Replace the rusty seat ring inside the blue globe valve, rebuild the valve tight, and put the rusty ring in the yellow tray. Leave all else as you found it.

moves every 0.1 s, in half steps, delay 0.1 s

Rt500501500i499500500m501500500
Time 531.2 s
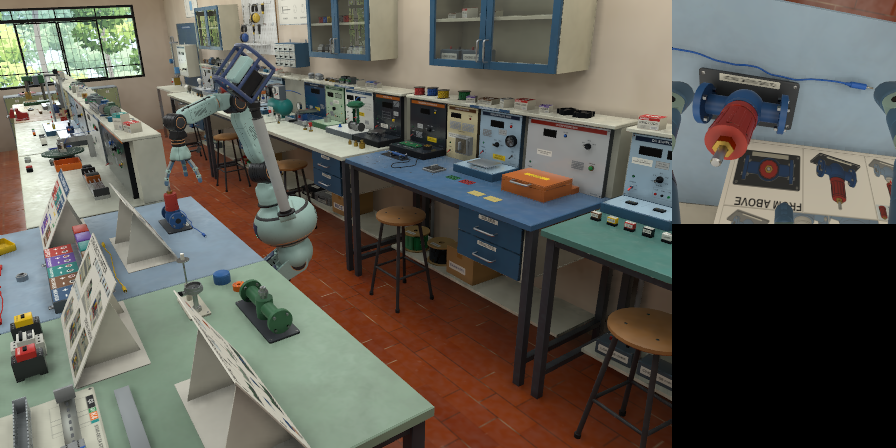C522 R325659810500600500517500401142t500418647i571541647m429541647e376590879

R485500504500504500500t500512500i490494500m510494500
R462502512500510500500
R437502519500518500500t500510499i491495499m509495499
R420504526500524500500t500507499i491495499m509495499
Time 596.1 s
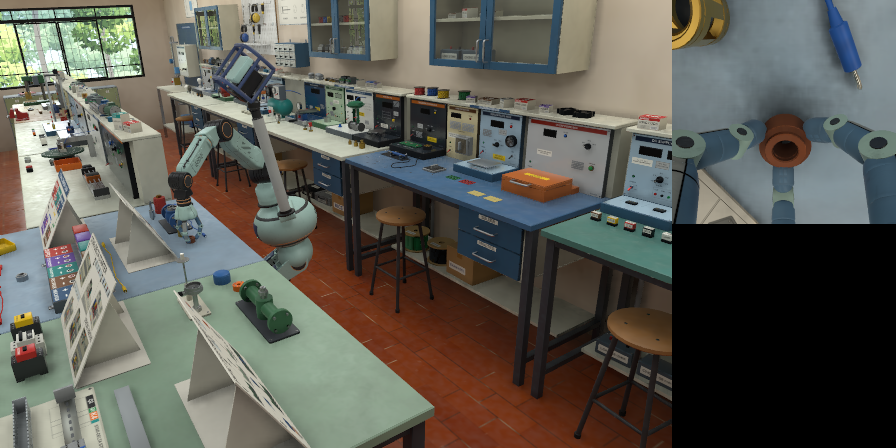C522 R335711761500600500588500452033t500476645i522513646m479511646e364614836

hold
Rm530486481
hold
R500502500t500517492i476487487m524489487
Rt500506498i491495497m509496497
Rt500499500i501500500m499500500
Rt500497500i502501500m498501500
Rt500495500i504502500m496502500
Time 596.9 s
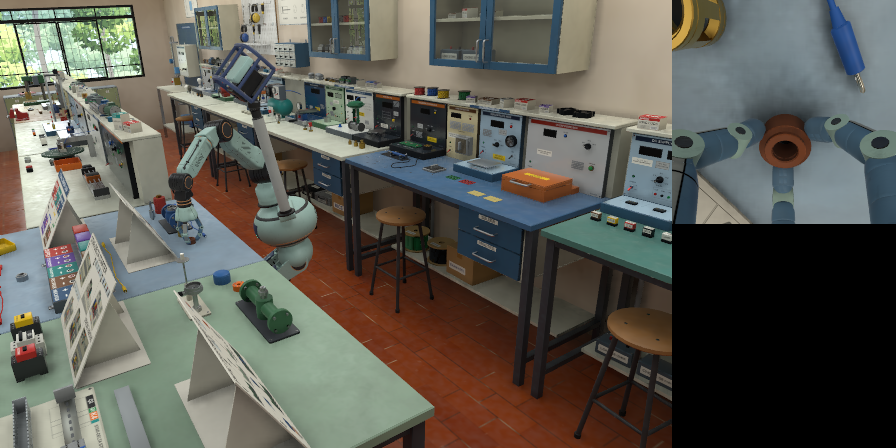C522 R335712761500600500588500452036t500475645i524513646m477512646e364615836

Rt500491501i507504500m493505500
Rt500493501m493505500
R500500500m496503501
Ri501501500
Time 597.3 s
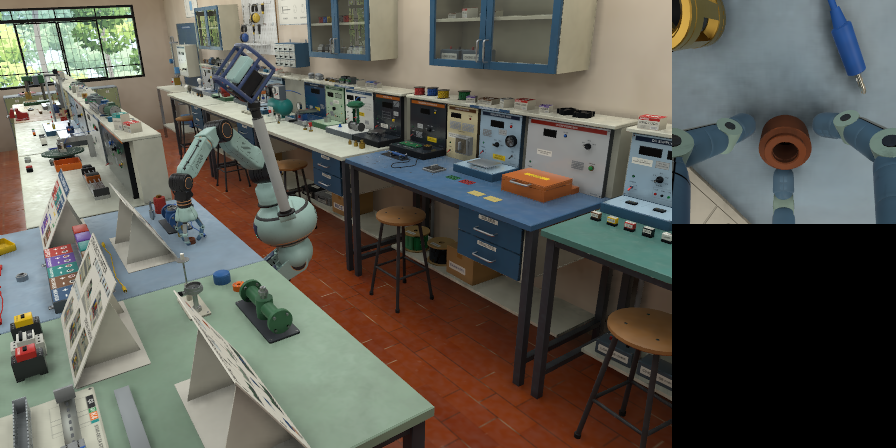C522 R335712761500600500588500452052t500466646i530517646m470517646e364615835

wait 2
R500480500
R500458500500502500500t500496501i502501501m497502500
R500434500500514500500
R499414502502526499500t500497500i502501500
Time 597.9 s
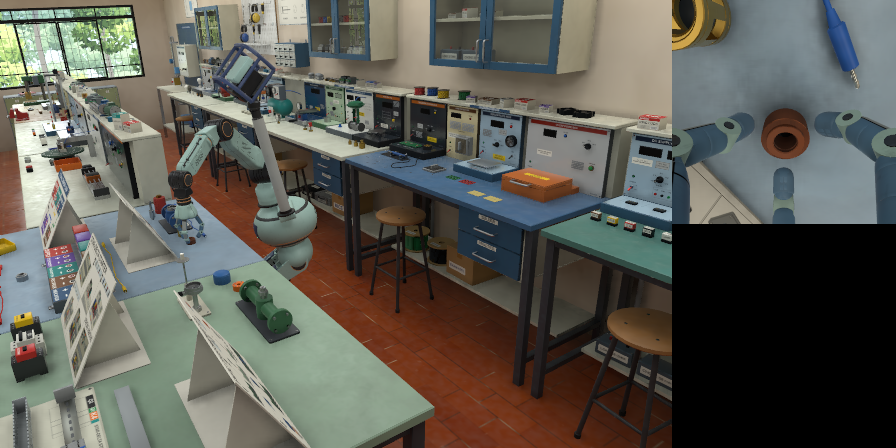C522 R335708761500600499588500452055t500465646i531518646m469517647e364613837

R499402502502532499500
R499398504500534500500
R498396509500536500500
R497396513502536499500
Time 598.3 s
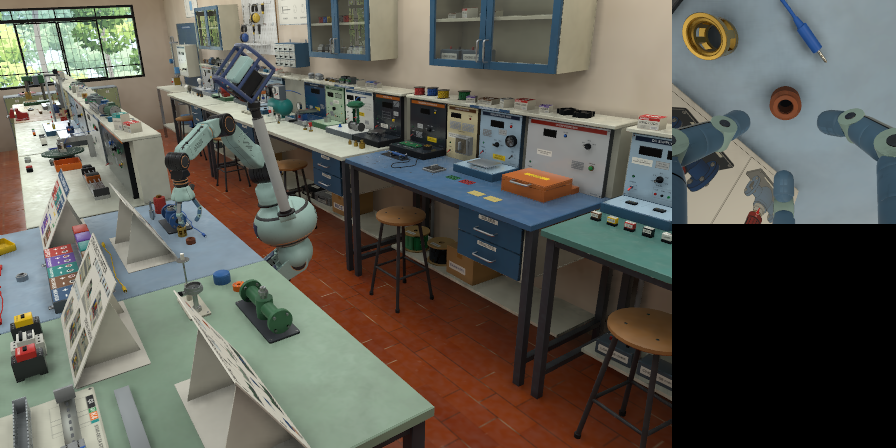C522 R335687762500600500575500433060t500462647i533519647m467519647e367609841

R496396516502536499500
R493400521500534500500
R492402531500536500500
R489408544502536499500
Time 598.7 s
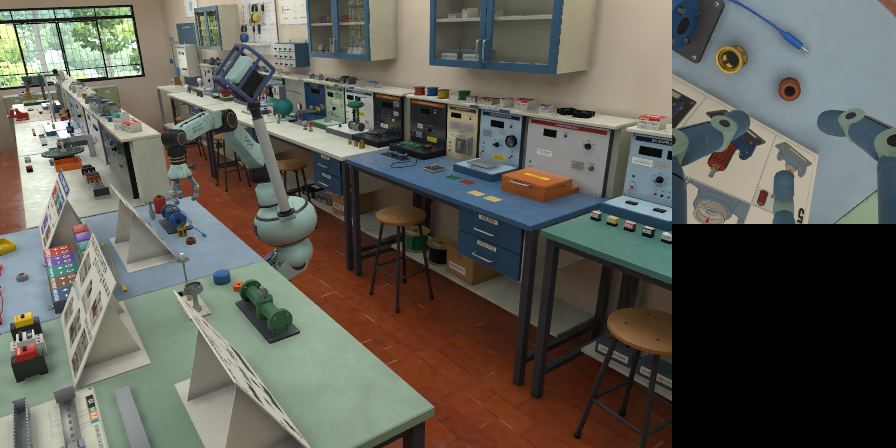C522 R334662767500600500551500414060t500462647i533519646m467519647e369604847

R485424560502534499500
R483440575500534500500
R481464590500534500500
R480486601502536499500
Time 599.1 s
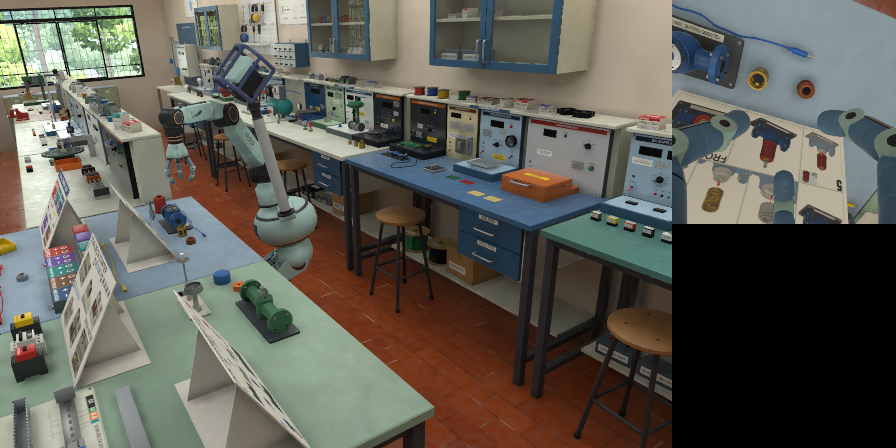C522 R332647779500600500530500404060t500462646i533519646m467519647e370599855

R478498601502536499500
R478498601502536499500
R478498603502534499500
R478500603502534499500
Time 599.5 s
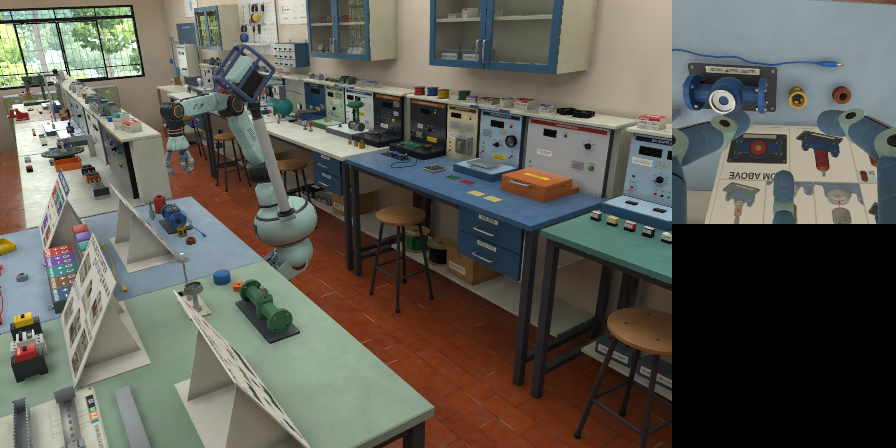C522 R327646801500600500503500400060t500462646i533519646m467519647e374592873

R478500603502534499500
R478498603502536499500
R478498601502536499500
R476500604502536501500
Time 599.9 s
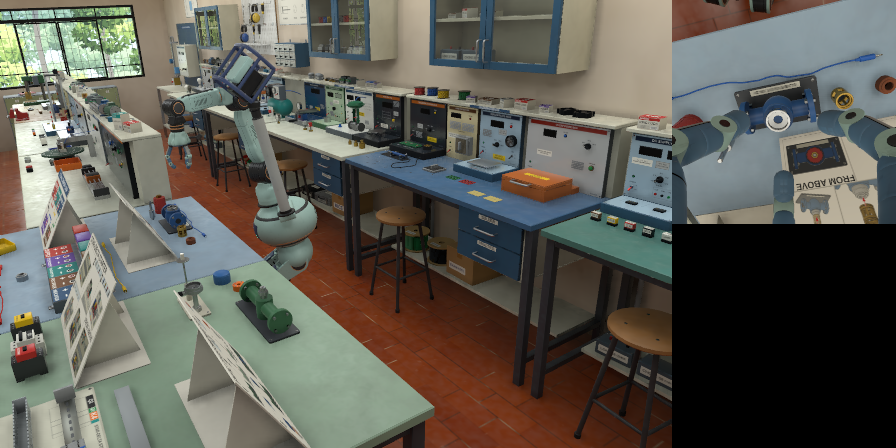C522 R322646823501600500476500403060t500462646i533519646m467519647e381588887

R476500604502536501500
R478500601502534499500
R478500601502534499500
R476500604502534501500
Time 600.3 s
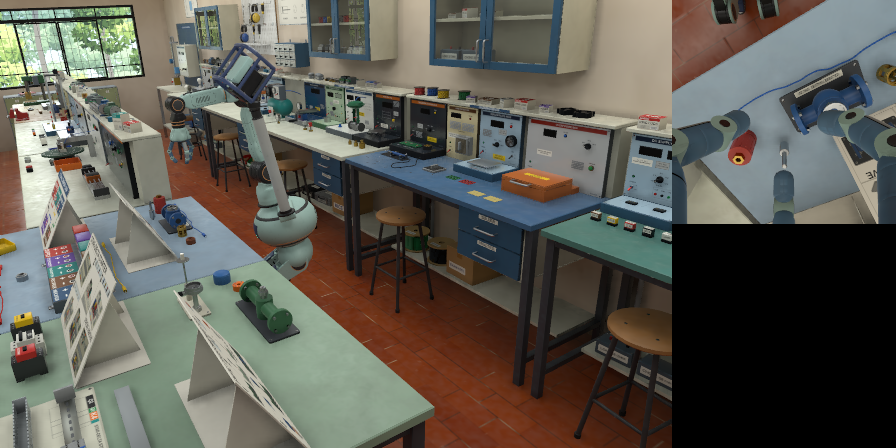C522 R318646846501600499451500413060t500462646i533519646m467519647e389586894

R476498604502534501500
R477498599502534499500
R481500582502528499500
R486502562502522501500
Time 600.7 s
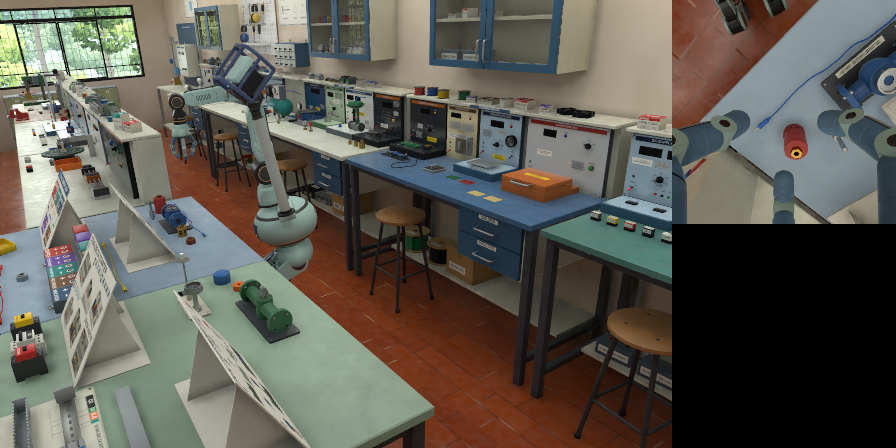C522 R313645868501600499430500428060t500462646i533519646m467519647e395585893

R492500531
R496500509
R498500501502500499500
hold
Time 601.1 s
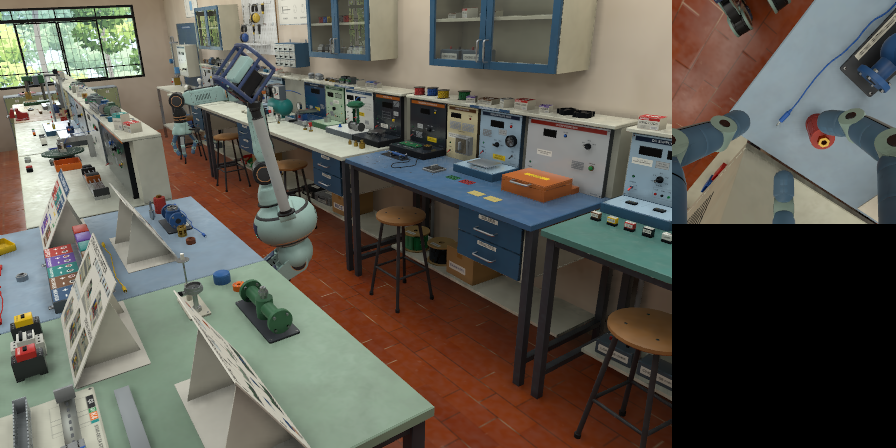C522 R311645876500600499424500435060t500462646i533519646m467519647e396585892

hold
B500501503
B501503508
B501506514
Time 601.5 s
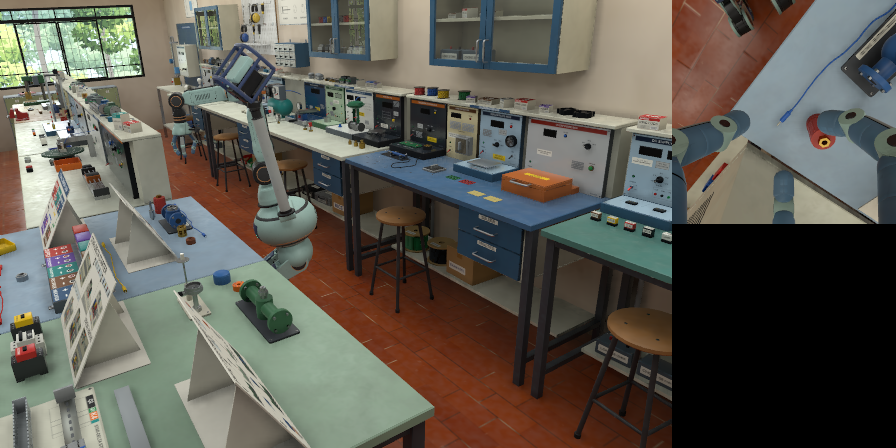C522 R311645876500600500424500435060t500462646i533519646m467519647e396585892

B502509520
B502512526
B503514531
B503516537
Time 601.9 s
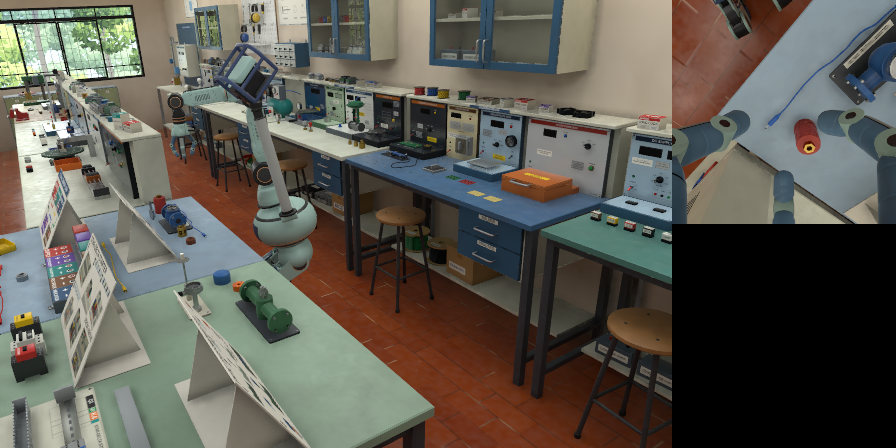C522 R312645868500600500428500431060t500462646i533519646m467519647e396585888

B504518542
B504520546
B504523551
B504525556
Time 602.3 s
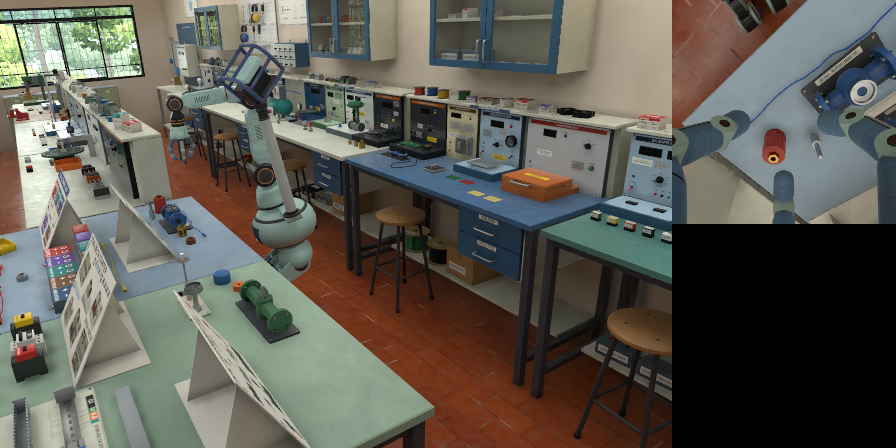C522 R316645850500600500437500423060t500462646i533519646m467519647e396585881

B504526560
B505528565
B505530568
B505531571
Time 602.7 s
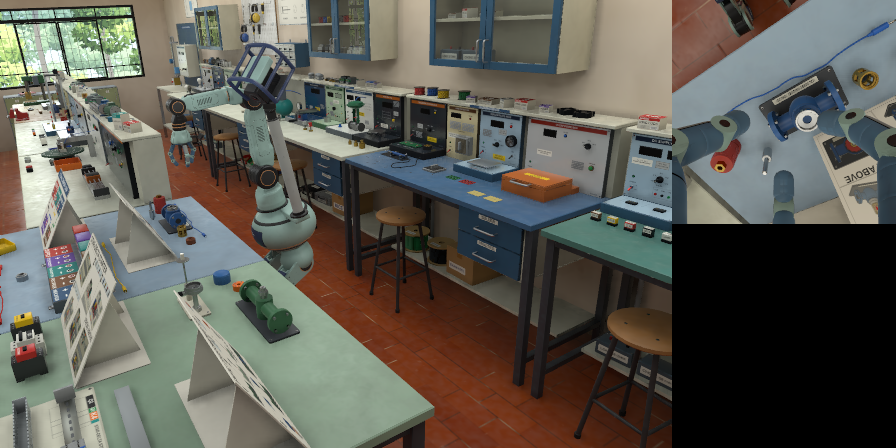C522 R325645825500600500452500412060t500462646i533519646m467519647e398585870

B505533575
B505534578
B505535580
B506536582
